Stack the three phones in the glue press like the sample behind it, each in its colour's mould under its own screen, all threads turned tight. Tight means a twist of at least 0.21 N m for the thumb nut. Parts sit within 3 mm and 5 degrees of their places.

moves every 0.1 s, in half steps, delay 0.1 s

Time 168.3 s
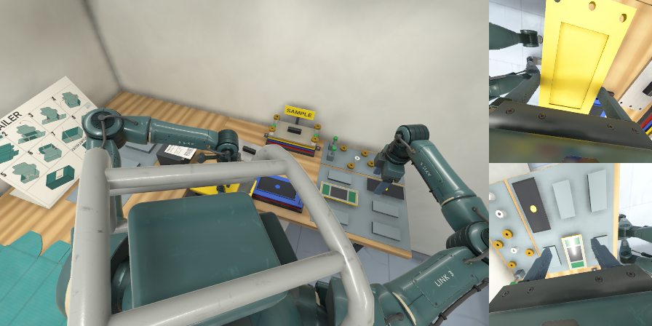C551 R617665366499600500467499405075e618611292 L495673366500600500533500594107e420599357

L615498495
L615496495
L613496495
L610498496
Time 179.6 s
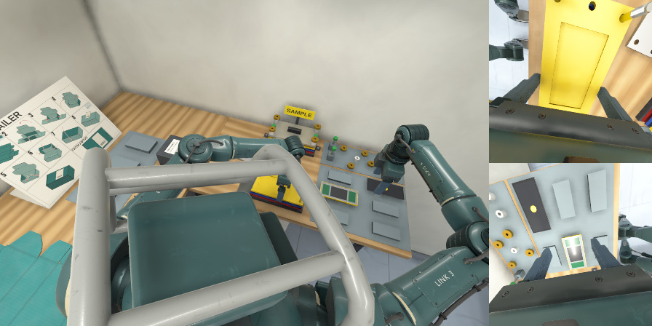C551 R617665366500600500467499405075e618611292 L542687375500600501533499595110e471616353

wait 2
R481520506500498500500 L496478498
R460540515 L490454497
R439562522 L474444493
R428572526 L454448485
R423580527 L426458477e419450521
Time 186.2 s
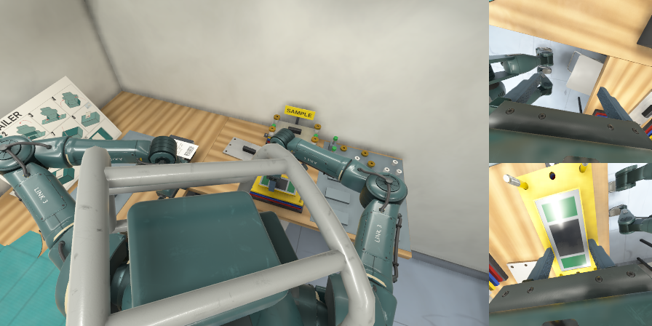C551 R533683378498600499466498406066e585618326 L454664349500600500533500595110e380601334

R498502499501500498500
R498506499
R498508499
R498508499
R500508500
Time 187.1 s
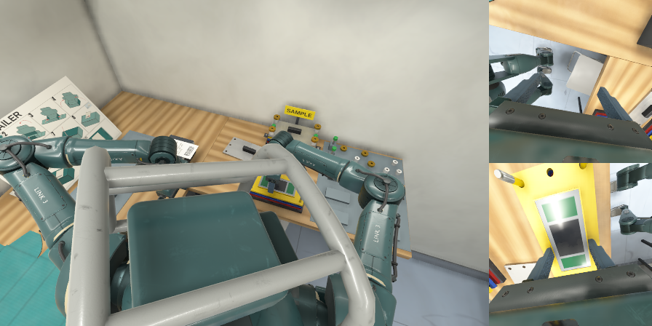C551 R533686378498600499466498406066e585619327 L454664349500600500533500595110e380601334

hold
hold
R500502500501500498510
R500502500501500498508
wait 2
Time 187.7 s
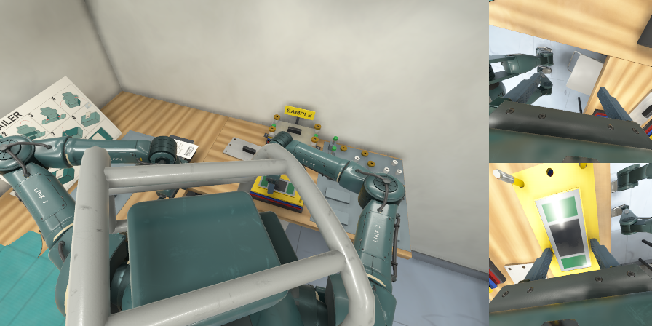C551 R533686378499600499466499406074e585619327 L454664349500600500533500595110e380601334

hold
hold
R500476500500500500496e501482498
R500450500e500468500
R500424500
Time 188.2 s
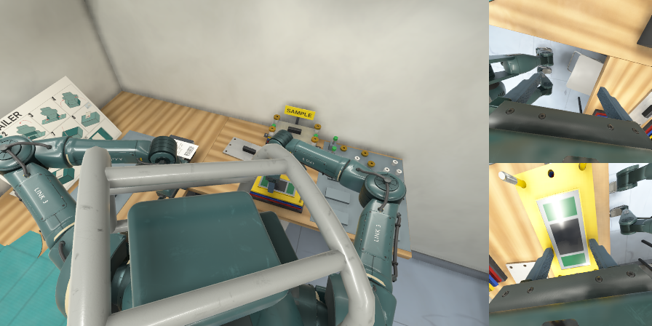C551 R533683378499600499466499406070e585618327 L454664349500600500533500595110e380601334

R502414501
R502422501501500498500
R501442498
R498468499
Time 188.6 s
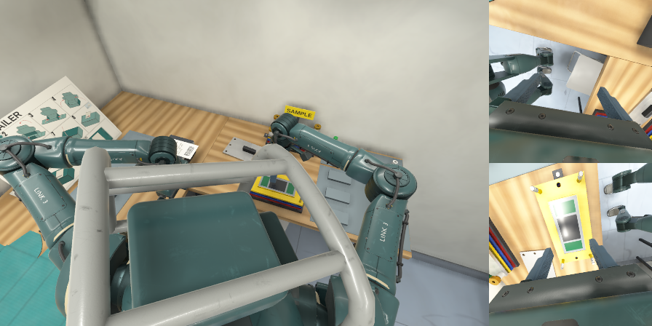C551 R533667378500600500466500406070e585609326 L454664349500600500533500595110e381601334

hold
hold
hold
B500501503
B501501513
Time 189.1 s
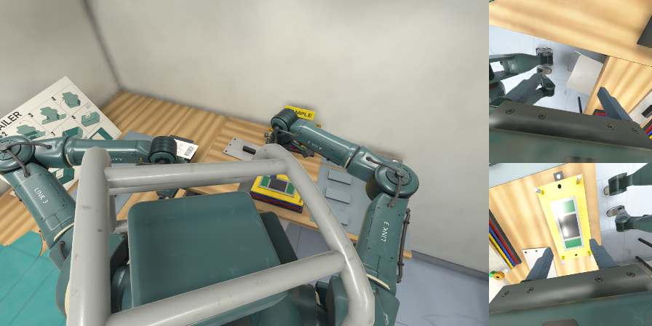C551 R533664378500600500466500406070e585607326 L454664349500600500533500595110e381601334

L500500500 B502502528
B504504543
R500500500 B504505556
B505506565
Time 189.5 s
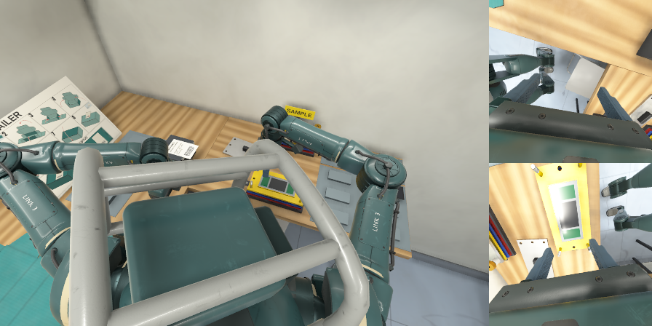C551 R526664381500600500471500404070e579608333 L449664347500600500528500596110e375601327

B505506572
B506507575
B506507575
B505506571
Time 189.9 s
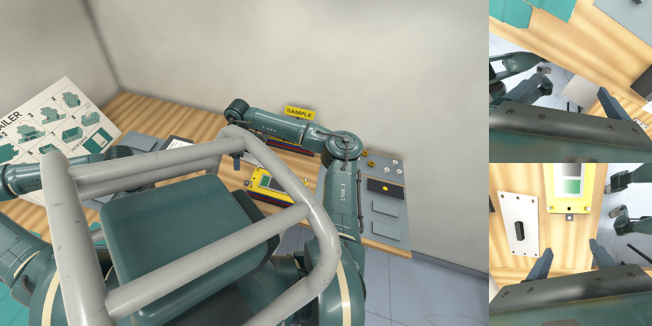C551 R500664388500600500490499400070e560608353 L431664340500600500508500600110e361601305

B505506565
B504505555
B503504543
B502502529
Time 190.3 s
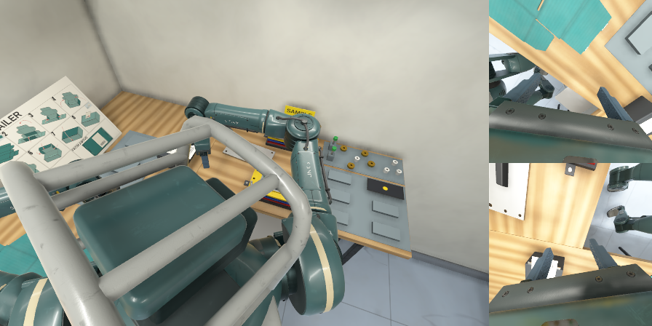C551 R468664390500600500512500401070e539607367 L412664328500600500486500599110e352601282

B501501514
hold
hold
hold
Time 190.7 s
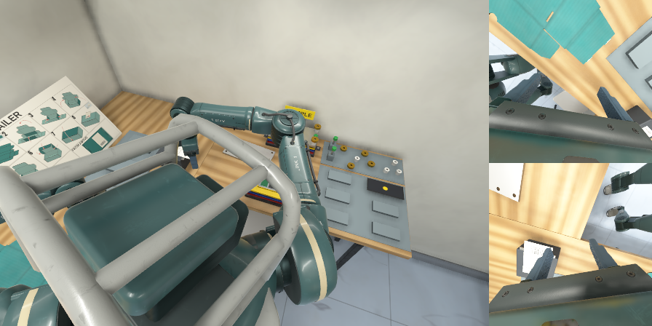C551 R461664389500600500517500402070e532607370 L408664324500600500481500598110e351601275

hold
R527502500500502500500
R556506500500504500500
R587508498500506500500
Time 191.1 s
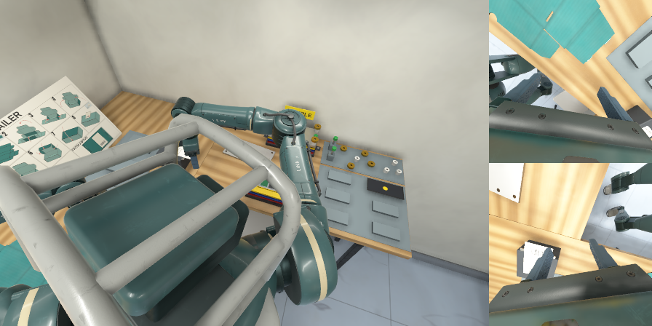C551 R463664389500600500517500401070e534608370 L407664324500600500481500598110e351601275

R603510497500508500500
R612510497500510500500
R615510496500510500500
R616510497498510499500
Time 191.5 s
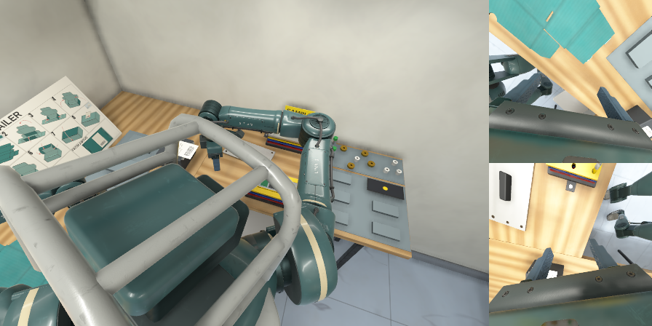C551 R480666389500600500512500401070e554609368 L408664324500600500481500598110e351601275

R616512497498510499500
R615512496498508499500e597506449
R615510496498508499500
R615510496498510499500
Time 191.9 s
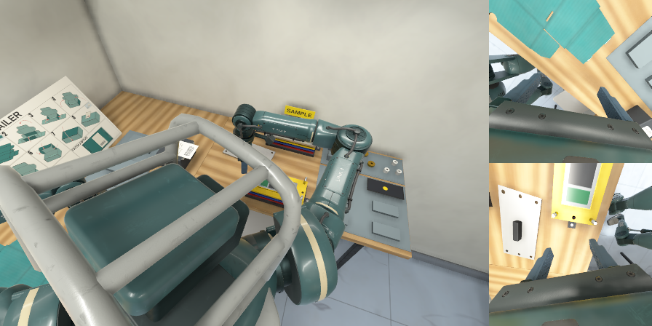C551 R507669387499600499505499400070e576611358 L408664324500600500481500598110e351601275

R616512497501510498500
R617512496501510498500
R615510496498510499500
R615510496498508499500
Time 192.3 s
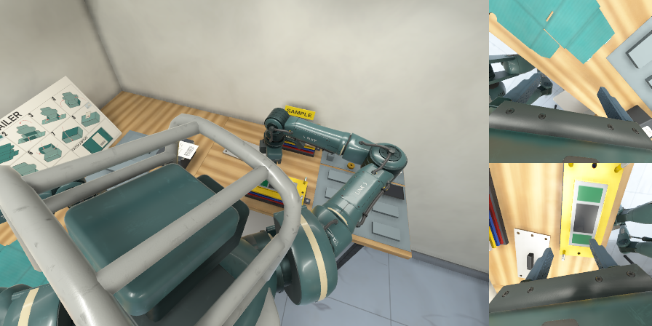C551 R528671387499600500498500400070e593614344 L408664324500600500481500598110e351601275

R615510496498508499500
R615510495500510500500
R615512496500510500500
R615516496498510499500
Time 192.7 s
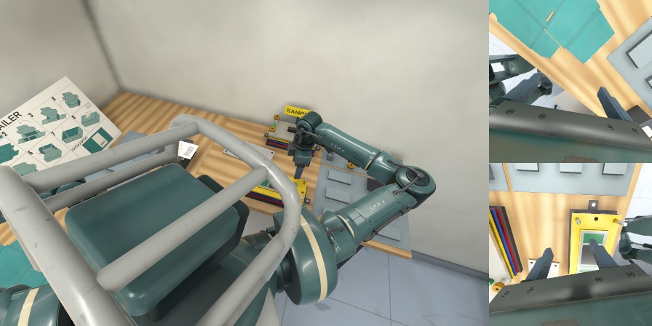C551 R552673385499600499492499400070e603617329 L408664324500600500481500598110e351601275

R615520496498510499500
R613522495499508497500
R613524495501508498500
R612526497500510500500
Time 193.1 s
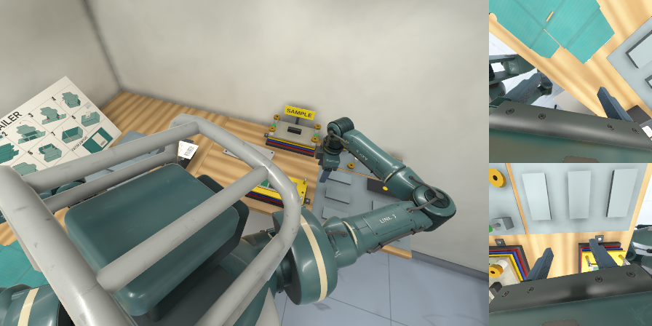C551 R579677384499600499484499401070e608619317 L408664324500600500481500598110e351601275

R611526495498510499500e508510472 Le500498500
R611526495498508499500
R610526496500508500500
R611526495500508500500
